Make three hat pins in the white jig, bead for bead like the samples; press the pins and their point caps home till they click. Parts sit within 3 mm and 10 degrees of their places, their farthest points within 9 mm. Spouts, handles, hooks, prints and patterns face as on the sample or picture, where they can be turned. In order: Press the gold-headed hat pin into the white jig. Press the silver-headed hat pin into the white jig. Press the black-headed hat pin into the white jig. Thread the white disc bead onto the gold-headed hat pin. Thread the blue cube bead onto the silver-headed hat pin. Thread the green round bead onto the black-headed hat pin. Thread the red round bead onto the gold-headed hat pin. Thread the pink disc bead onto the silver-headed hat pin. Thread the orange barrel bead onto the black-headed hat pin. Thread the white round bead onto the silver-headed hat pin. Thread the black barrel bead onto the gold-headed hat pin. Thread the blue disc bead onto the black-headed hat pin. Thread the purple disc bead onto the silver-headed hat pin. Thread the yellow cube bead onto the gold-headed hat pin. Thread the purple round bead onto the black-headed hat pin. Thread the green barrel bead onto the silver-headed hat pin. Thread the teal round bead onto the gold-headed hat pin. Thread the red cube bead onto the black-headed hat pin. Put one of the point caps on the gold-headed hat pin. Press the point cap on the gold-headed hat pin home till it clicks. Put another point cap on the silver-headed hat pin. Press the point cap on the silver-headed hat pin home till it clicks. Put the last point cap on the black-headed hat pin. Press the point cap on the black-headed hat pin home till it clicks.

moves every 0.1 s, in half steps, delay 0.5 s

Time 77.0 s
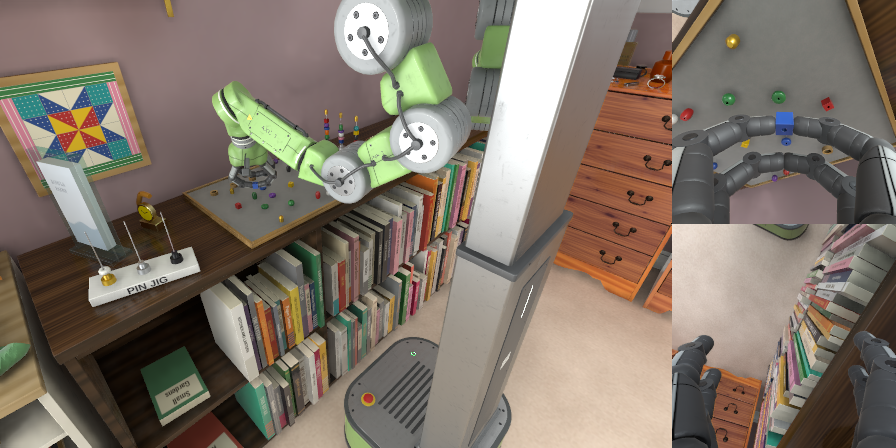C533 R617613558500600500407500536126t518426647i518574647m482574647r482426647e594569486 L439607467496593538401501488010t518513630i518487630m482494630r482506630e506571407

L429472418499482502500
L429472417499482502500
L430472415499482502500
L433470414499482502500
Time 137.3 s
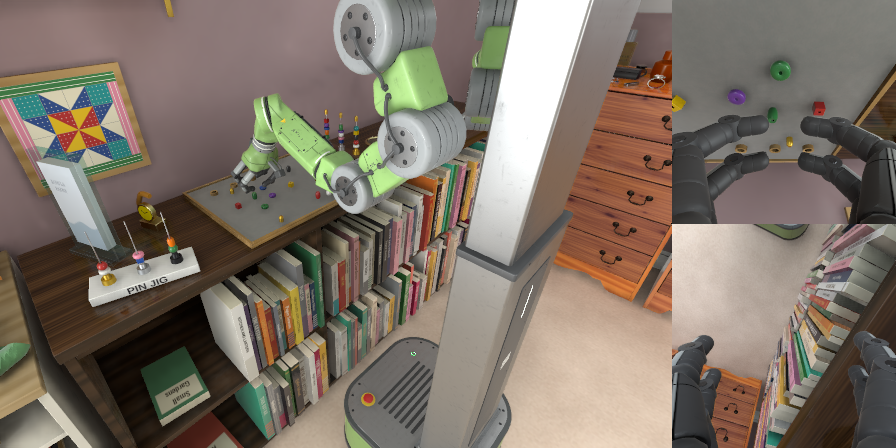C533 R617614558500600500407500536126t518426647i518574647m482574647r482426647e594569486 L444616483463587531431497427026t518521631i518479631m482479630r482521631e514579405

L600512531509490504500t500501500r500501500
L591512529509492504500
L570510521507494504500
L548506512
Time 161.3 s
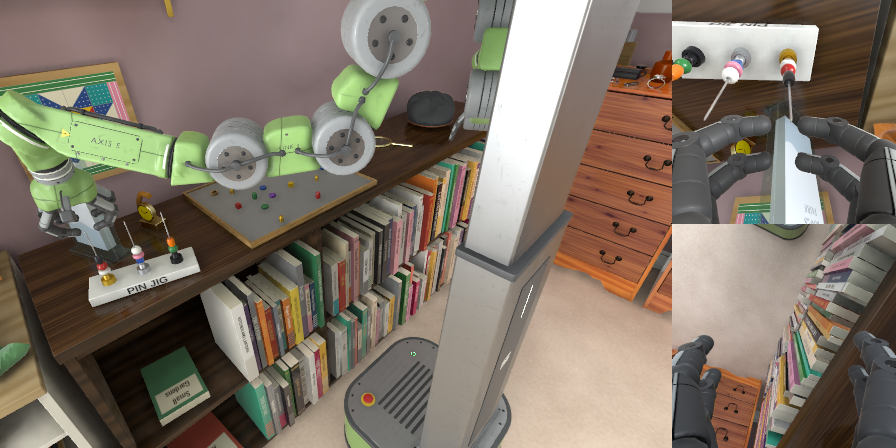C533 R616613557501600500407500536126t518426647i518574647m482574647r482426647e594569486 L374594403481593532413499450021t518518631i518482630m482482630r482518630e460555392

L557530597t500501500i500499500m500499500r500501500
L558530595
L556530594501502498500t500501500i500499500m500499500r500501500
L555530596m500499500
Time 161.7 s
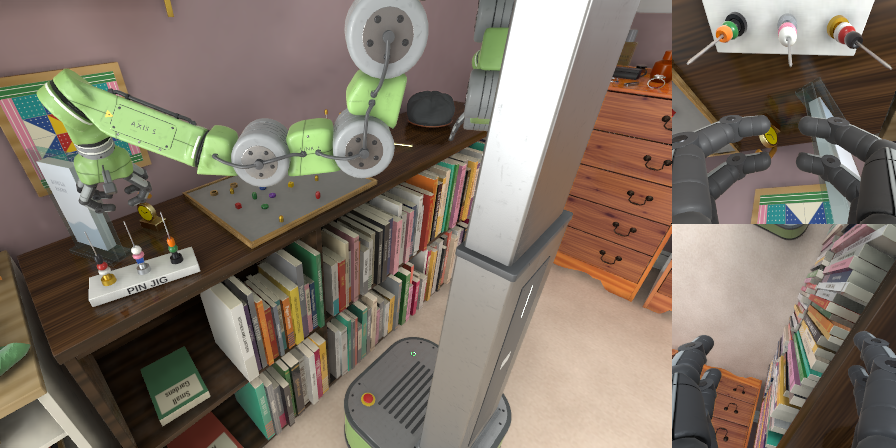C533 R617613557501600500407500536126t518426647i518574647m482574647r482426647e594569486 L384593421481593532413499450023t518519631i518481630m482481630r482519630e469559400

L555530596t500501500i500499500m500499500r500501500
L555530596500500500500
L556530594t500501500i500499500m500499500r500501500
L556530594
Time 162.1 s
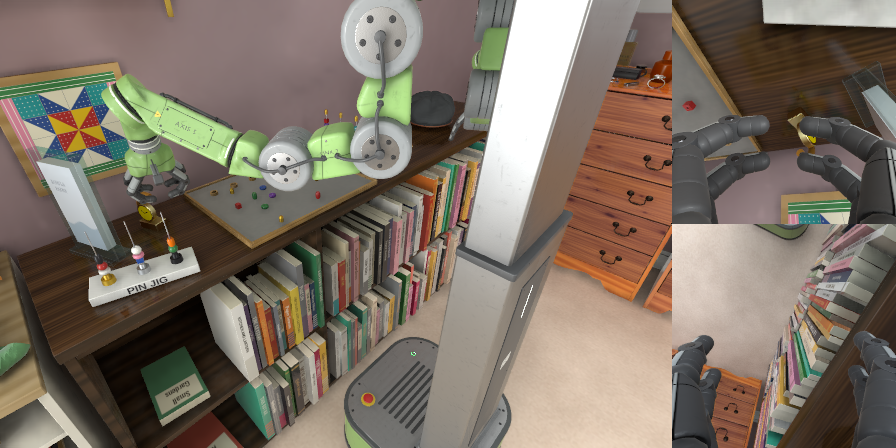C533 R617613557501600500407500536126t518426647i518574647m482574647r482426647e594569486 L396600441481593531413499450024t518520631i518480630m482480630r482520631e479565407

L556530594501500498500t500501500i500499500m500499500r500501500
L555528596m500499500
L555530596t500501500i500499500m500499500r500501500
L555530596500500500500
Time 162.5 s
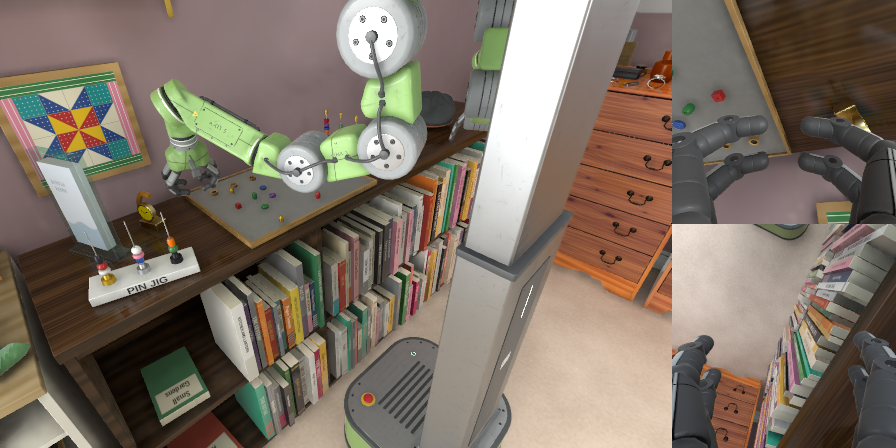C533 R617613557501600500407500536126t518426647i518574647m482574647r482426647e594569486 L407606461482593531413500451026t518521631i518479631m482479630r482521631e487569413

L556530594t500501500i500499500m500499500r500501500
L554526591
L549526582501500498500
L536520562
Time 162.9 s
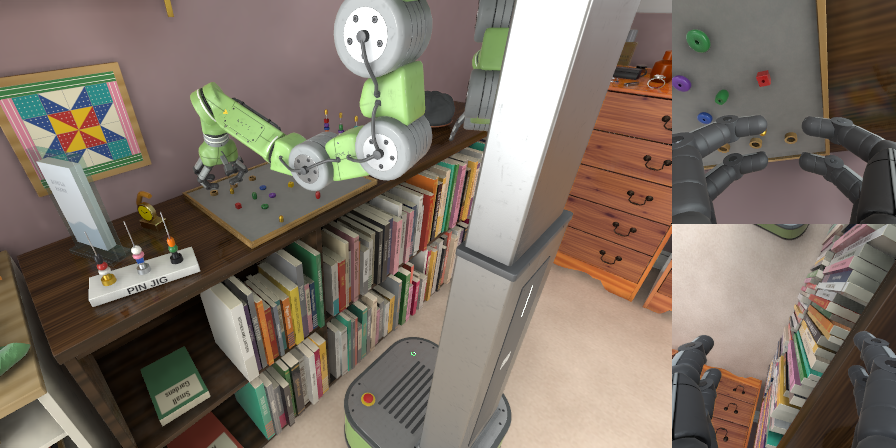C533 R617613557500600500407500536126t518426647i518574647m482574647r482426647e594569486 L418612481482594530413500450028t518522631i518478631m482478631r482522631e491571419

L525512541
L514504518
L505500504
hold
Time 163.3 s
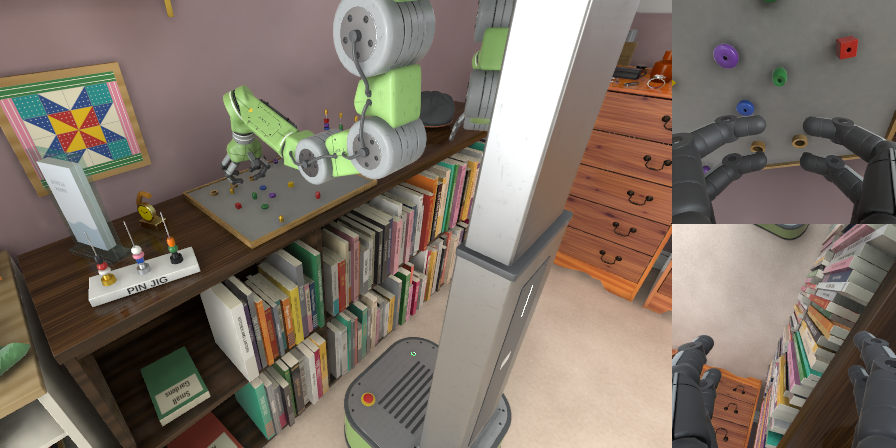C533 R617614558500600500407500536126t518426647i518574647m482574647r482426647e594569486 L430619501482594530413499450030t518523630i518477631m482477631r482523631e493572426

hold
hold
hold
L500500496
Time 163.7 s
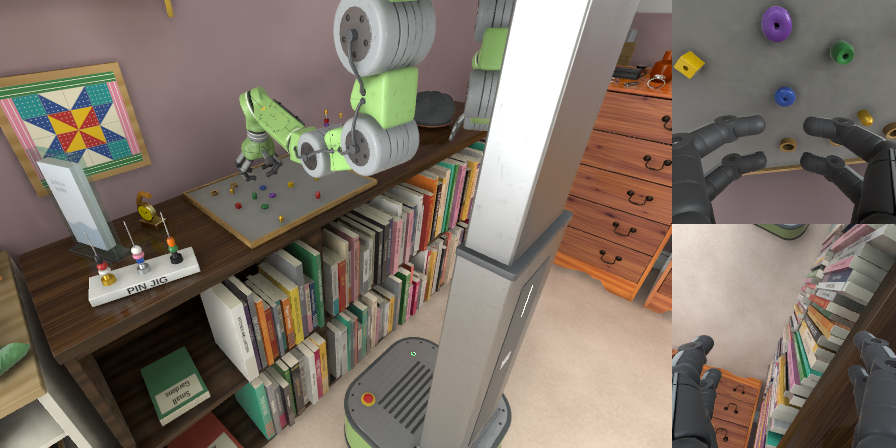C533 R617614558500600500407500536126t518426647i518574647m482574647r482426647e594569486 L436622511483594530413500450030t518523630i518477631m482477631r482523631e494571431

L498500495
hold
hold
hold
L503516495
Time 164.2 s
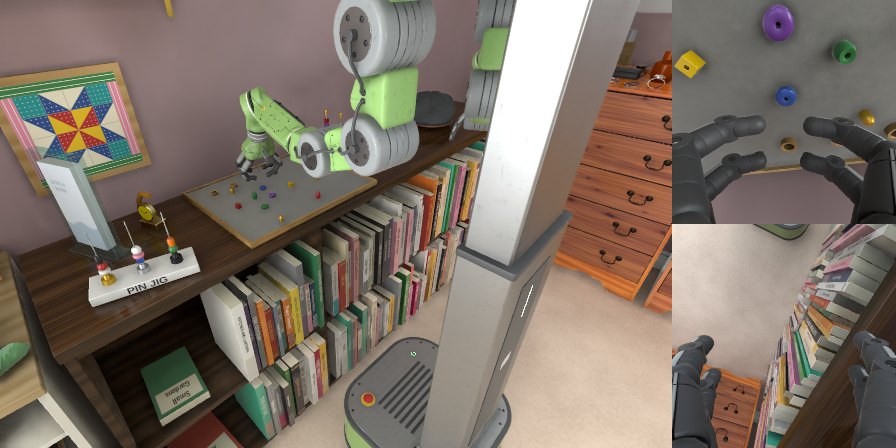C533 R617614558500600500407500536126t518426647i518574647m482574647r482426647e594569486 L436622511483594530413500450030t518523630i518477631m482477631r482523631e494571431

L504532493
L503540495
L499532497
L499520497
hold
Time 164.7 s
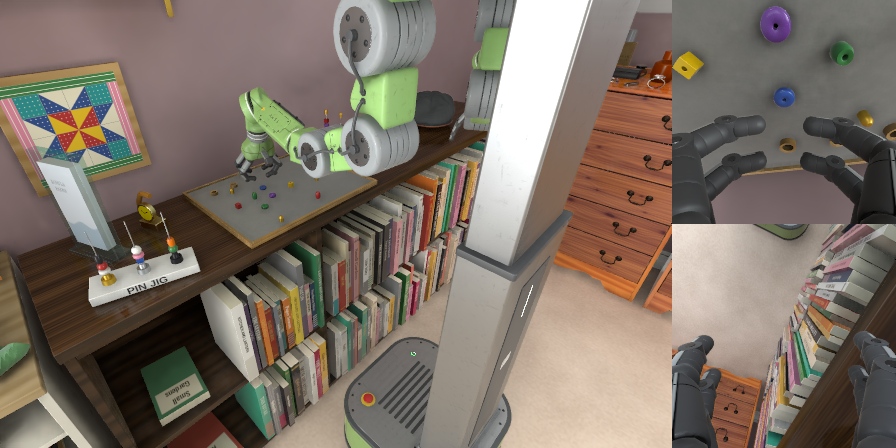C533 R617614558500600500407500536126t518426647i518574647m482574647r482426647e594569486 L435622510483594530413500450030t518523630i518477631m482477631r482523631e494572431

hold
Lt500497500i500503500m500503500r500497500
Lt500491500i500509500m500508500r500491500
L501498498t500494500i500507500m500507500r500493500
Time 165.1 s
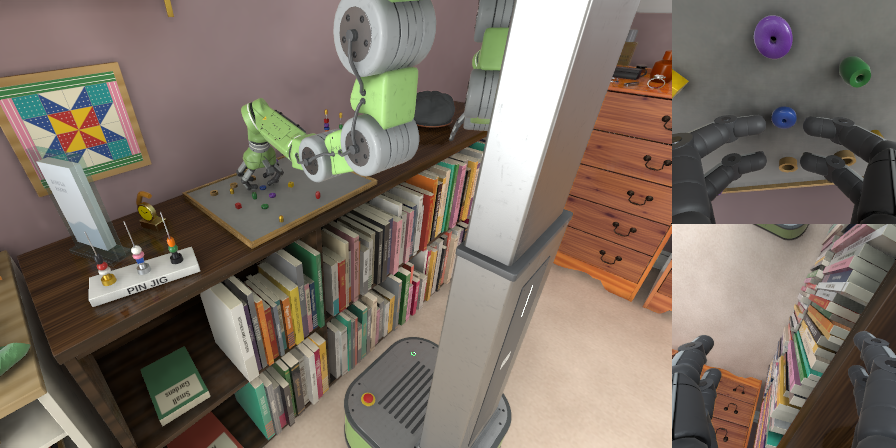C533 R617614558500600500407500536126t518426647i518574647m482574647r482426647e594569486 L436630510483594530413500450030t518523630i518477631m482477631r482523631e494574431

Lt500499499i500503498m500503498r500497498
Lt500502500i500502500m500502500r500498500
Lt500503500i500501500m500505500r500495500
Li500499501m500504501r500496501
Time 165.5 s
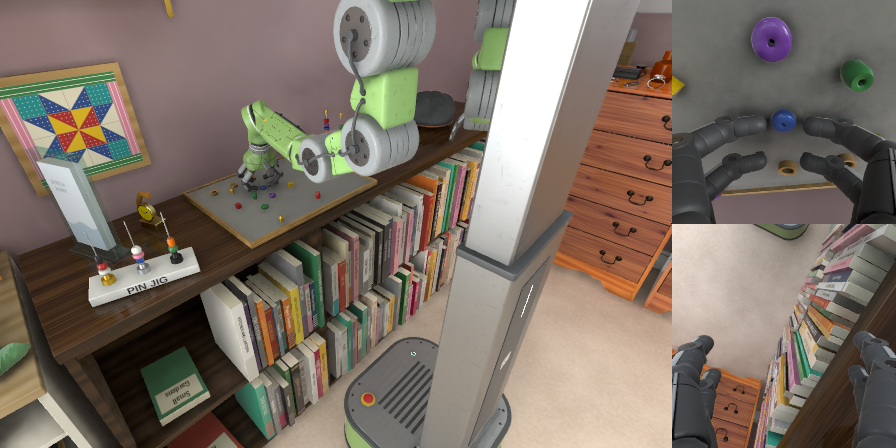C533 R617614558500600500407500536126t518426647i518574647m482574647r482426647e594569486 L436630510483594530413500450027t518522631i518478631m482478631r482522631e494574430

Lm500505500r500496500
Lt500496500i500503499m500502499r500498499
Lt500496500i500502500m500502500r500498500
Lt500494500i500505500r500499500
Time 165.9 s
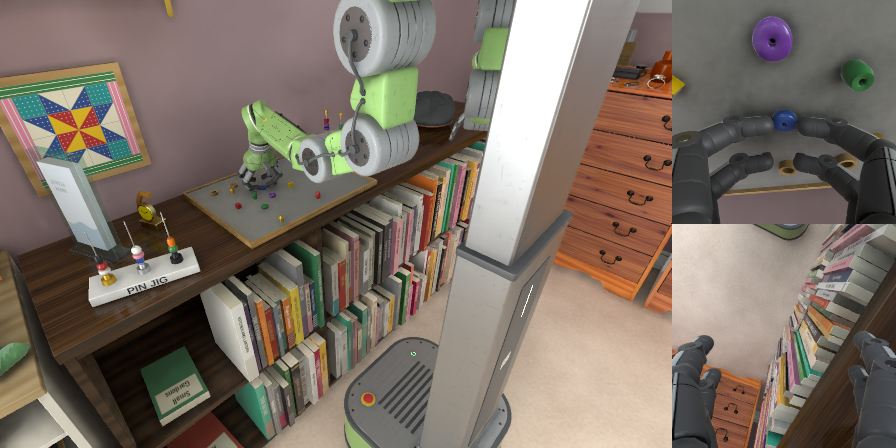C533 R617614558500600500407500536126t518426647i518574647m482574647r482426647e594569486 L436630510483594530413500450019t518519630i518484630m482484630r482515630e494574430

Lt500499500i500501500
Lt500498499i500504498m500502499r500498499
hold
Lt500497499i500505498m500503499r500497499
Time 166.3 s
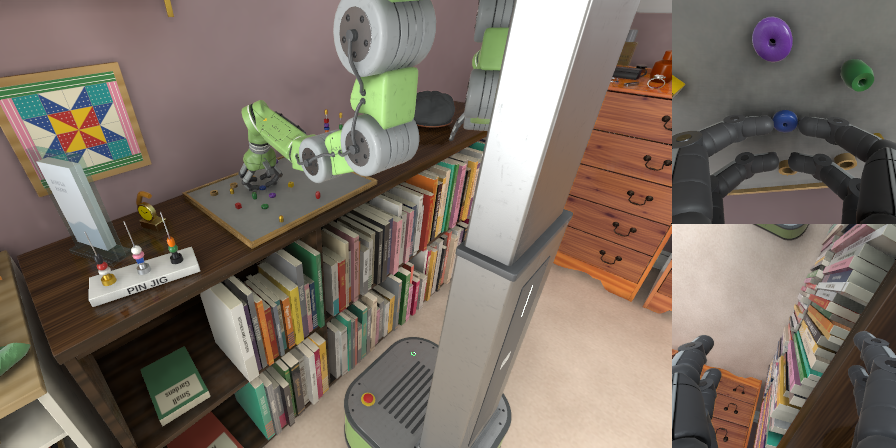C533 R617614558500600500407500536126t518426647i518574647m482574647r482426647e594569486 L436630510483594530413500450018t518518630i518484630m482488630r482512630e494574430

Li500504498
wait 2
L497482488
L494464477
L485452457t500497499i500505498m500501500r500499500
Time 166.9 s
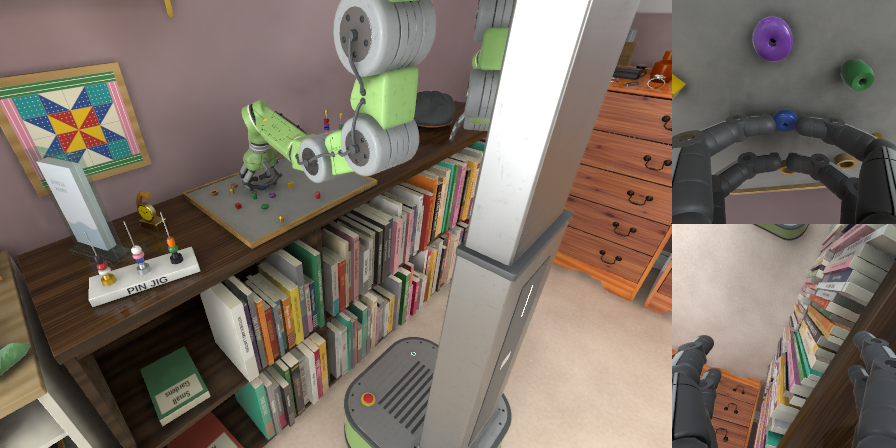C533 R617614558500600500407500536126t518426647i518574647m482574647r482426647e594569486 L436630510483594530413500450015t518516631i518485631m482492629r482508629e494574430

L480452437
L473454418
L470458407
L466462401
L464462400
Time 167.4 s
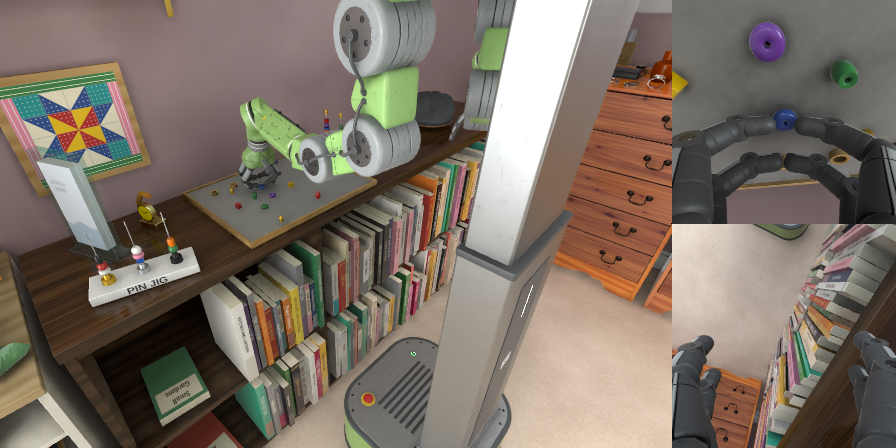C533 R617614558500600500407500536126t518426647i518574647m482574647r482426647e594569486 L435626507483594530413500450014t518516631i518485631m482492629r482508629e495573428

L464462400
L465462398
L466462397
L465462398
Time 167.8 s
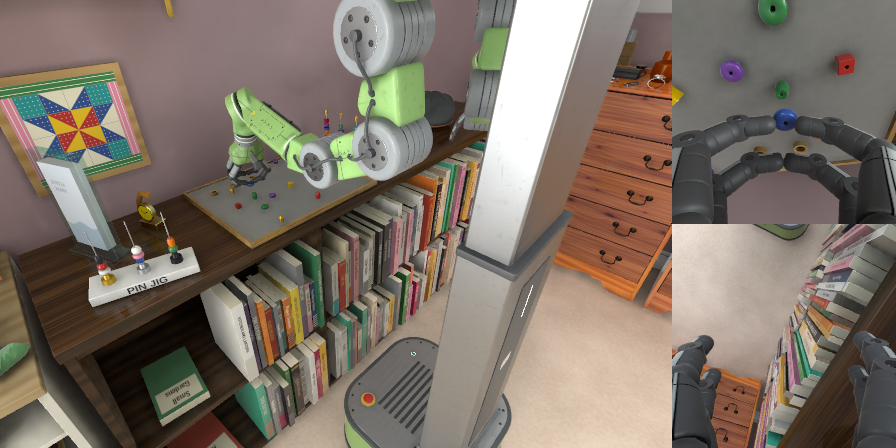C533 R617614557500600500407500536126t518426647i518574647m482574647r482426647e594569486 L430618493483594530413500450014t518516631i518485631m482493629r482508629e496573421

L465462398
L465464398
L465464398
L465462398
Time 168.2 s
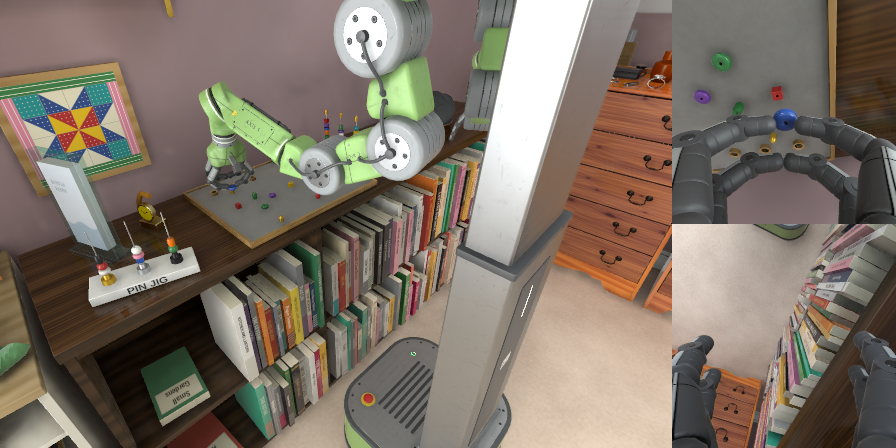C533 R617614557500600500407500536126t518426647i518574647m482574647r482426647e594569486 L423610473483594530413500450014t518516631i518485631m482493629r482508629e496572414

L465462398
L467464399
L469464405
L472466415
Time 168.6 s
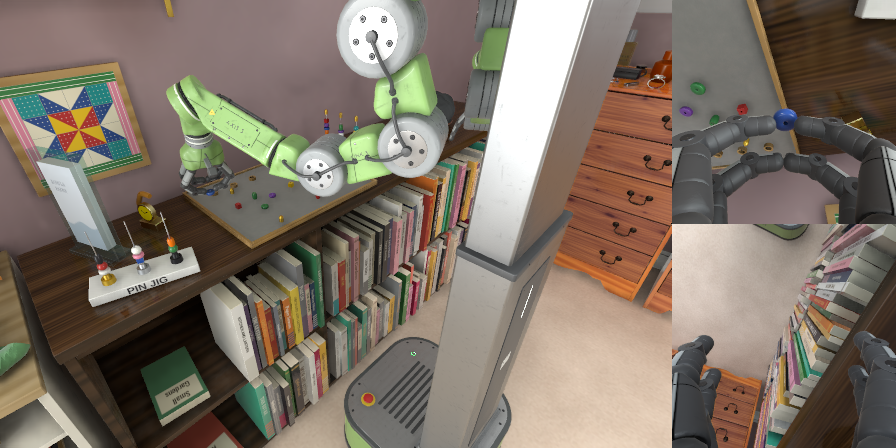C533 R617613557500600500407500536126t518426647i518574647m482574647r482426647e594569486 L415603452483594531413500450014t518516631i518485631m482493629r482508629e495569408

L479474434
L484482455
L494492477
L500496491
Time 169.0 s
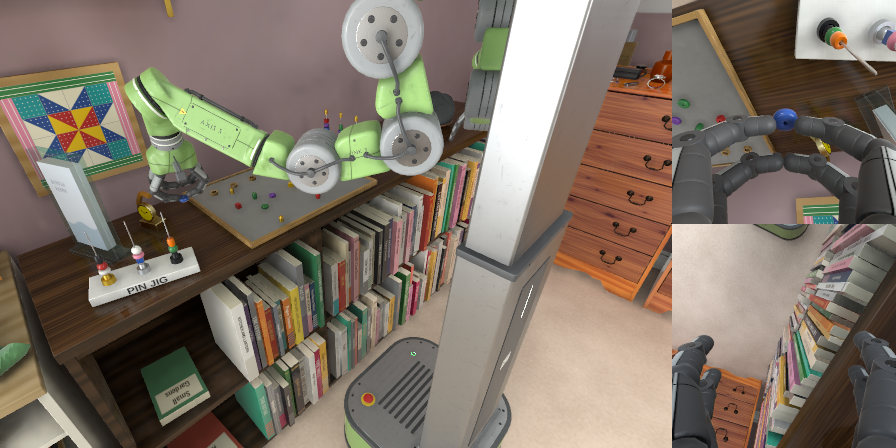C533 R617613557500600500407500536126t518426647i518574647m482574647r482426647e594569486 L408595432483594531413501450014t518516631i518485631m482493629r482508629e490564404

hold
hold
hold
hold
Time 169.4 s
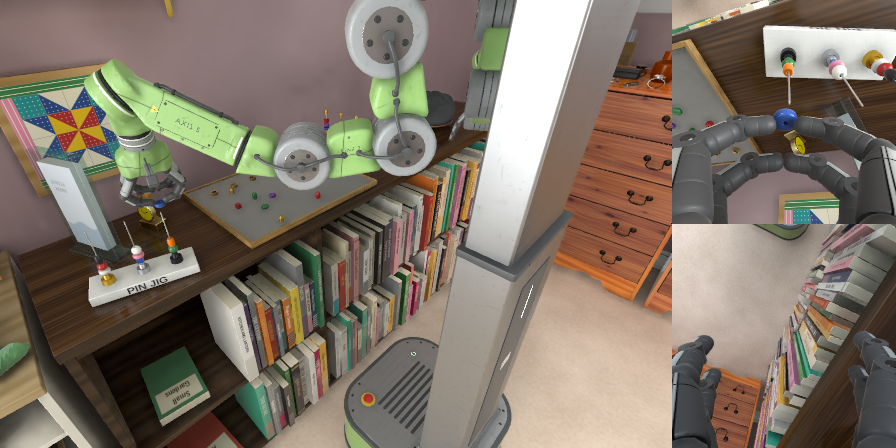C533 R616613557500600500407500536126t518426647i518574647m482574647r482426647e594569486 L402590417483594530413500450014t518516631i518485631m482493629r482508629e484560399

L502500501
hold
hold
L503498499
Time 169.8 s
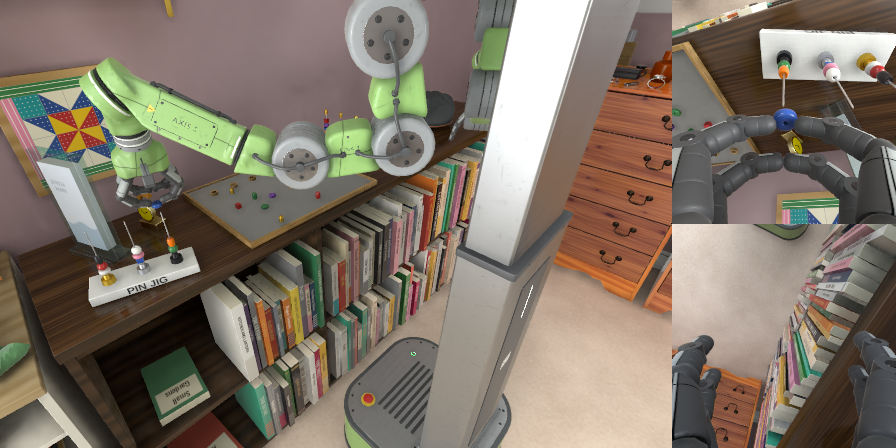C533 R617613557500600500407500536126t518426647i518574647m482574647r482426647e594569486 L402589417483594530413500450014t518516631i518485631m482493629r482508629e484560399

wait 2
L504510497
L504520497
L503522499
L501520498
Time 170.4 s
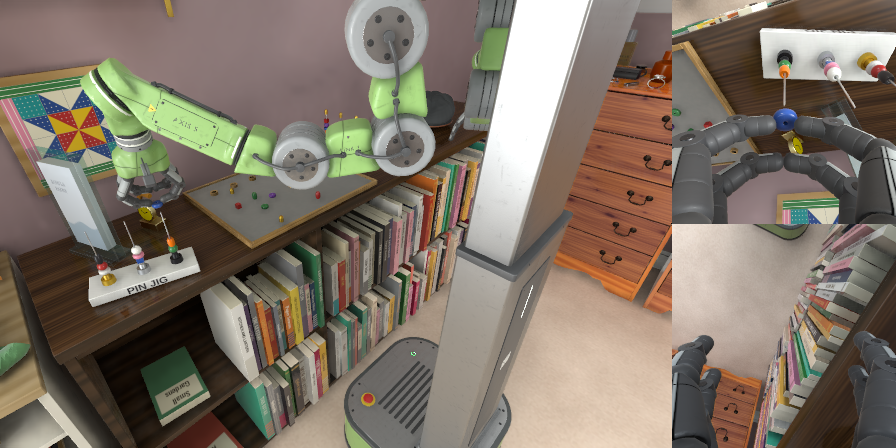C533 R617613557500600500407500536126t518426647i518574647m482574647r482426647e594569486 L403590417483594530413500450014t518516631i518485631m482493629r482508629e485560399

L503528499
L503542499
L503558499
L501564498
L501556498
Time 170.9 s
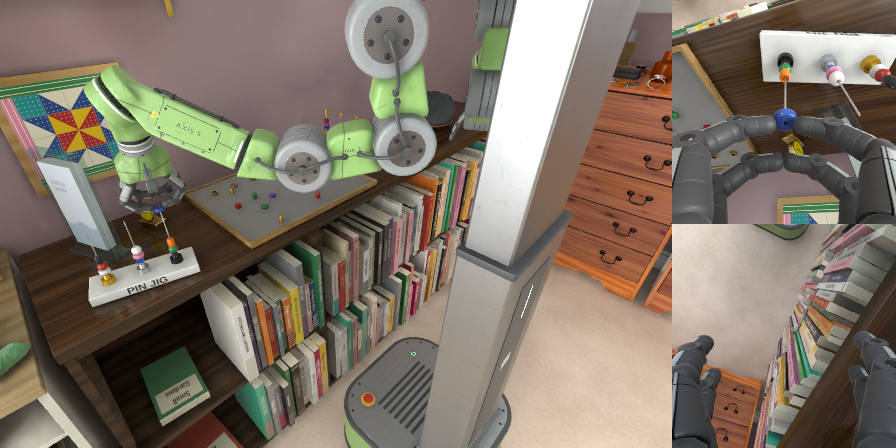C533 R617613557500600500407500536126t518426647i518574647m482574647r482426647e594569486 L403593417483594530413500450014t518516631i518485631m482493629r482508629e485562399

L501538498i500503499
L503518499t500499500i500501500
Lt500501500i500499500m500499500r500501500
Lt500502500i500499500m500498500r500502500
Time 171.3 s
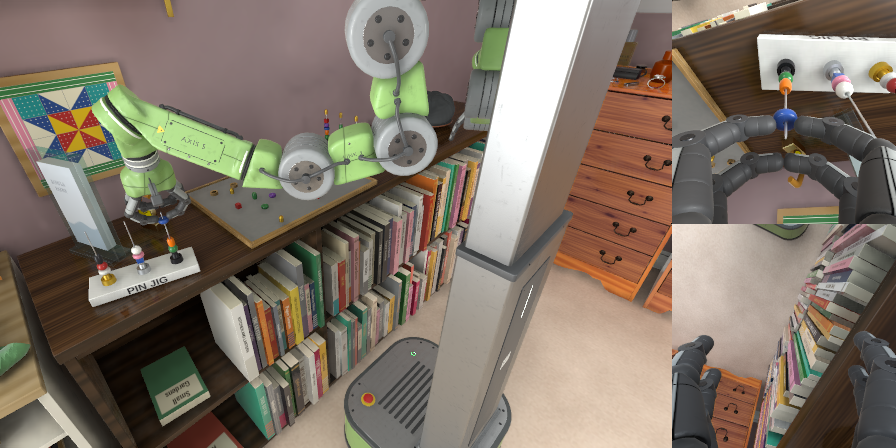C533 R617613557500600500407500536126t518426647i518574647m482574647r482426647e594569486 L403601417483594530413500450014t518516631i518485631m482493629r482508629e487566399

L501498498t500503500i500498500m500497500r500503500
Lt500506500i500494500m500490501r500510501
Lt500506500i500492500m500487501r500512501
Lt500504500i500495500r500511501
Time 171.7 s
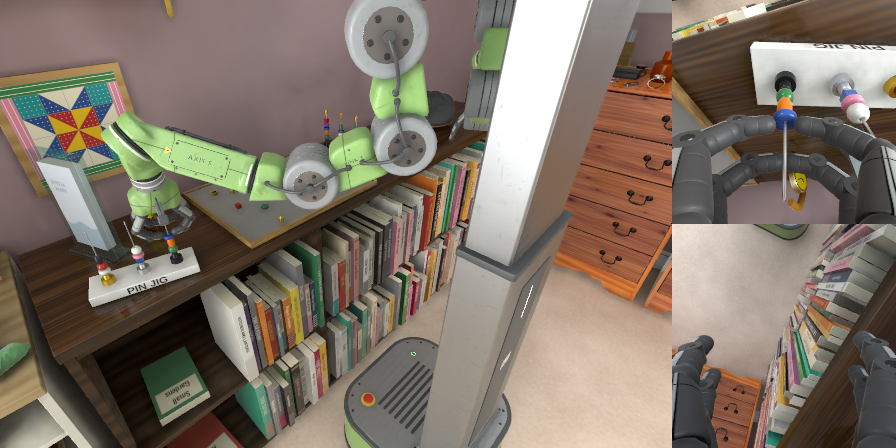C533 R616613557500600500407500536126t518426647i518574647m482574647r482426647e594569486 L403610417483594530413500450014t518515631i518485631m482493629r482508629e488570399

Lt500501499
hold
hold
hold
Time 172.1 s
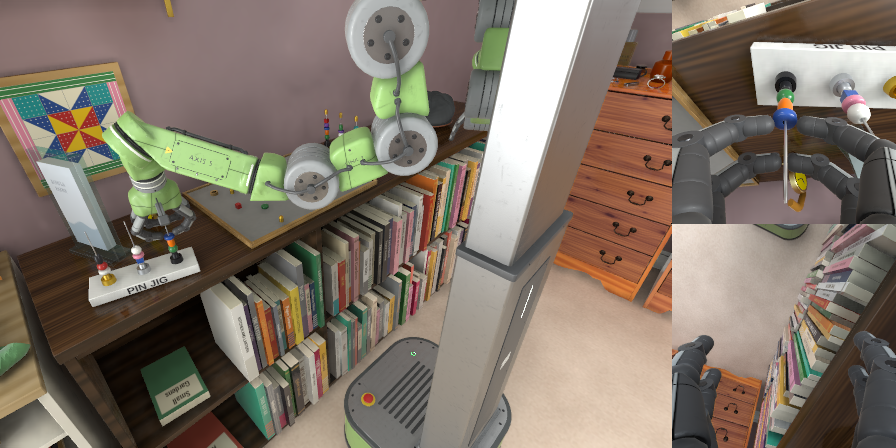C533 R617613557500600500407500536126t518426647i518574647m482574647r482426647e594569486 L403610417483594530413500450020t518519631i518483631m482489630r482511630e488570399

hold
hold
L503474499
L502454505
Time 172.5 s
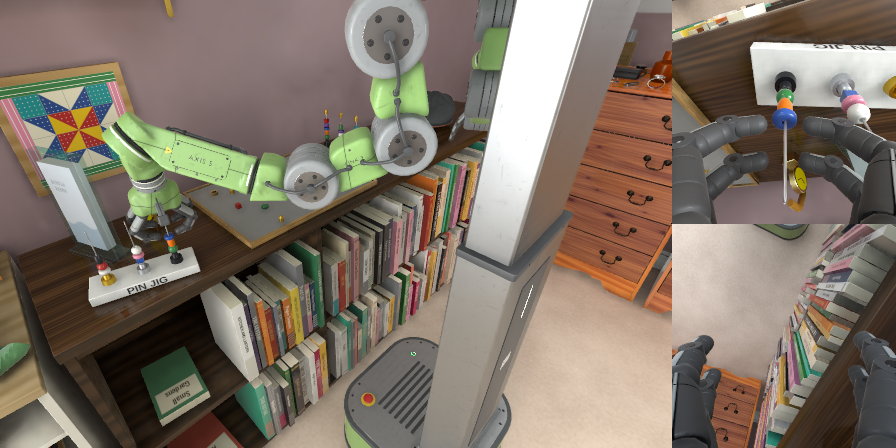C533 R617613557500600500407500536126t518426647i518574647m482574647r482426647e594569486 L403610417483594530413500450028t518522630i518478631m482478631r482522631e488570399

L499458539
L498482577
L499502602
L504516611
L517524611
L533524605i500499499m500499500r500501500
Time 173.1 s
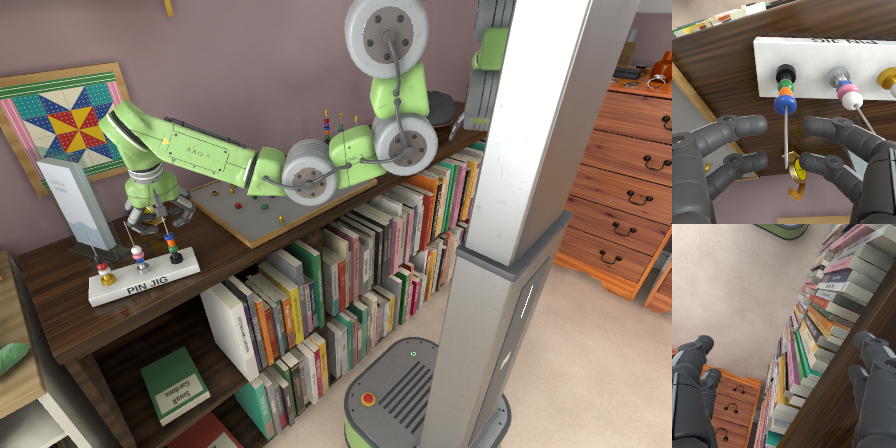C533 R617613557500600500407500536126t518426647i518574647m482574647r482426647e594569486 L403604418483594530413500450028t518522630i518478631m482478631r482522631e488568400

L549524600
L560524596
L569524592
L571524586500502500500t500501500
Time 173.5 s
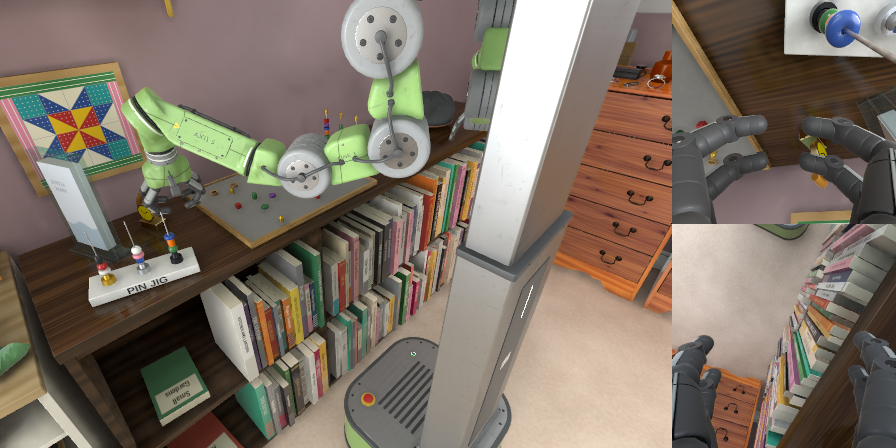C533 R617613558501600500407500536126t518426647i518574647m482574647r482426647e594569486 L403606439483594529413500450028t518522630i518478631m482478631r482522631e486568405

L572526584
L572526584
L574526585
L572524584m500499500
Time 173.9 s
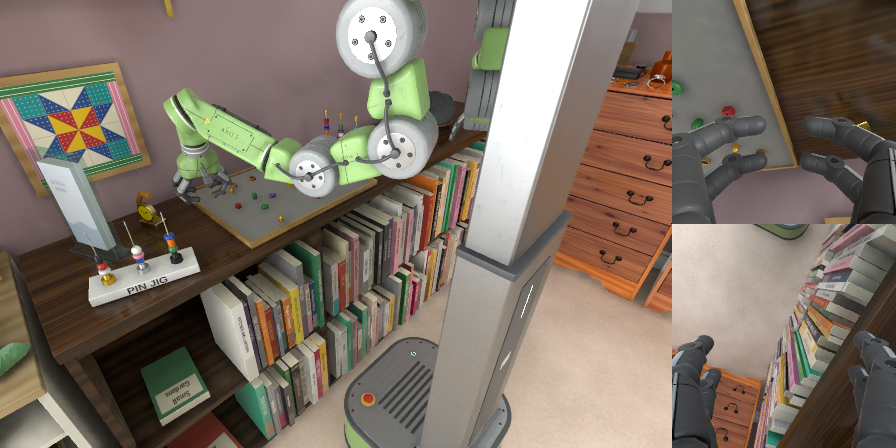C533 R617613557500600500407500536126t518426647i518574647m482574647r482426647e594569486 L413611460483594529413500450029t518522630i518477630m482477631r482523631e491571411

L570524581
L564520574
L549516555
L533510536
